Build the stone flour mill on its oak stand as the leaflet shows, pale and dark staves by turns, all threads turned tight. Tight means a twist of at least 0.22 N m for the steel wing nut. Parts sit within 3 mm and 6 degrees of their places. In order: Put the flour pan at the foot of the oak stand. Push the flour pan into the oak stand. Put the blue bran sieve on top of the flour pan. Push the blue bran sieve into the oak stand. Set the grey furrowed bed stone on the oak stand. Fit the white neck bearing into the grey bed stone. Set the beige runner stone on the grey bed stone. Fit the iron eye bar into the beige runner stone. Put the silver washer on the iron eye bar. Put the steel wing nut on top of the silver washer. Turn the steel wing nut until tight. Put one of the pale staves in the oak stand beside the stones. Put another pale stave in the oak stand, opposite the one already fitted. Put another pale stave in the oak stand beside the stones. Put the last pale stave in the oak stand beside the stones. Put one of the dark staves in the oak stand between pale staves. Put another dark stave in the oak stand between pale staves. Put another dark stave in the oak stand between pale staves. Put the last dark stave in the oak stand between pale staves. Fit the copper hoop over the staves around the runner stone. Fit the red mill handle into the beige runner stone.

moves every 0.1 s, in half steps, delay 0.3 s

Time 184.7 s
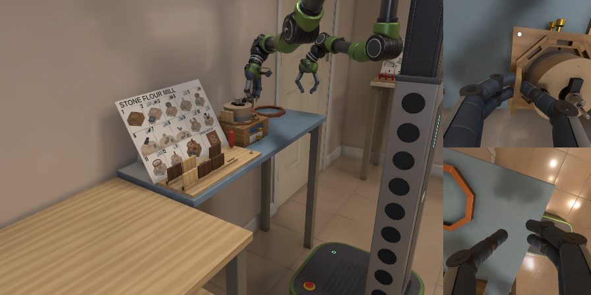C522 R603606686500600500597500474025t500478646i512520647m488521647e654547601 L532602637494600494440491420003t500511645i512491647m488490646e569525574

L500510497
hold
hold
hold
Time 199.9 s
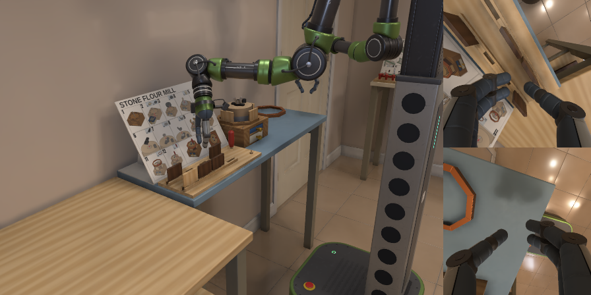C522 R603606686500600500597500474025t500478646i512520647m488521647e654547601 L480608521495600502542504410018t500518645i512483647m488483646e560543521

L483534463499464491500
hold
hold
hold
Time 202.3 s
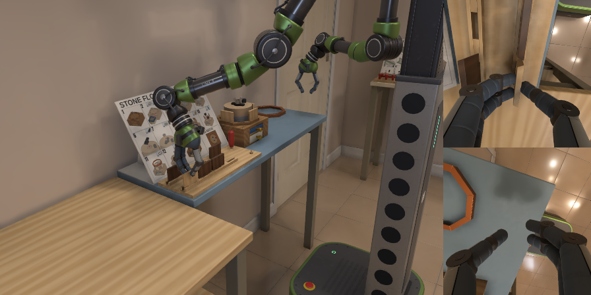C522 R603606686500600501597500474025t500478646i512520647m488521647e654547601 L472624506500600500580500440004t500511645i512491646m488491646e538534517

L511386526499530523500
L520392567496556518500
L525404605489580508500
L528416630486594500500
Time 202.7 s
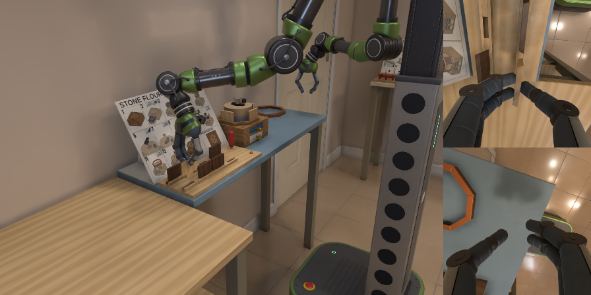C522 R603606685500600501597500474025t500478646i512520647m488521647e654547601 L472610507490600501576508436004t500511645i512491646m488490646e550540517

L528422640485598493500
L530424643486596488500
L529428644488594484500
L530434646489594481500
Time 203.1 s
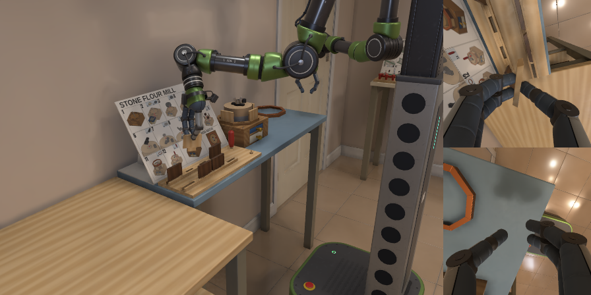C522 R603606686500600501597500474025t500478646i512520647m488521647e654547601 L476595525488599499538504408004t500511645i512491646m488490646e560543523

L529446648490598483500
L532462652492602481500
L532476656494606485500
L534488658497608482500
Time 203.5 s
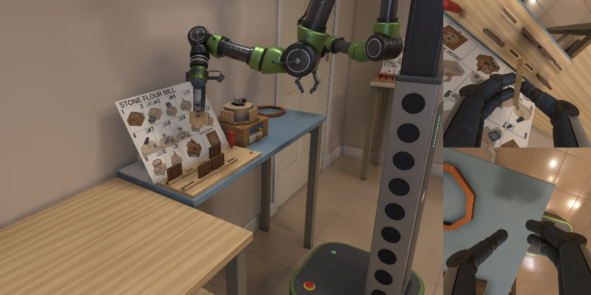C522 R603606686500600501597500474025t500478646i512520647m488521647e654547601 L480584549496600497485496401004t500511645i512491646m488490646e561543529

L532494659500608483500
L534498658500610483500
L532500659503610483500
L534500658504608482500
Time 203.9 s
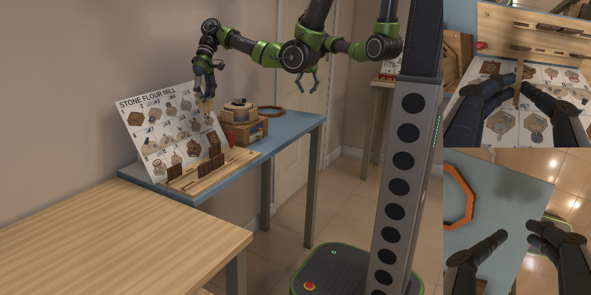C522 R603606686500600501597500474025t500478646i512520647m488521647e654547601 L485582575503600493431497428004t500511645i512491646m488490646e561541537

L532502659508608480500
L531510657508608480500
L530522656509606479500
L529538651512602479500
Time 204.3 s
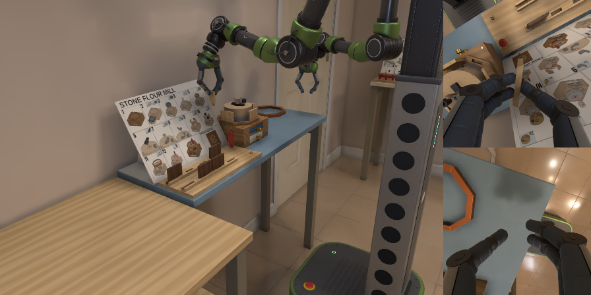C522 R603606686500600501597500474025t500478646i512520647m488521647e654547601 L491582601509599490402507481004t500511645i512491646m488490646e560538546

L527556635512592479500
L523572611512576482500
L516580577509552489500
L509578540507528493500
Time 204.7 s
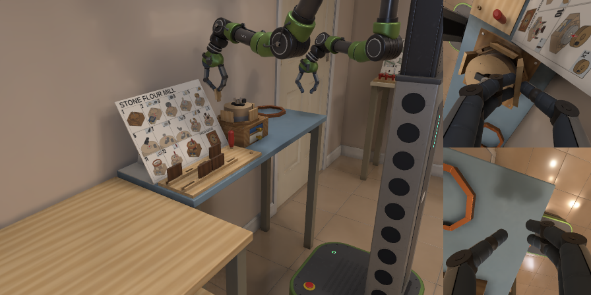C522 R603606686500600500597500474025t500478646i512520647m488521647e654547601 L495587626514598487409518538004t500511645i512491646m488490646e555532557

L505562514505512497500
L502538499
hold
hold
